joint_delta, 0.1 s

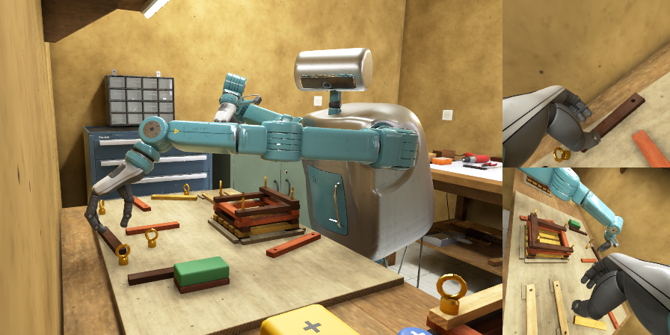R joints 130 61 -79 128 103 -73 27, 447 -159 198, 0 0 -100, 69 73 0, 35, tips 15 22 124, 21 72 125, 4 72 125. L joints 112 0 -95 29 70 -65 48, 791 116 66, 0 0 -100, -97 -24 0, 33, tips 15 -23 124, 21 -71 125, 4 -71 125. Torso joints 134. Base. Camera 788 960 338, -35 -92 -18, -93 36 1

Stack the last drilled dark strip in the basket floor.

Rt500500500i500500500m500499500 L496503498508497503506501t500500500i500500500m500501500 B500500500
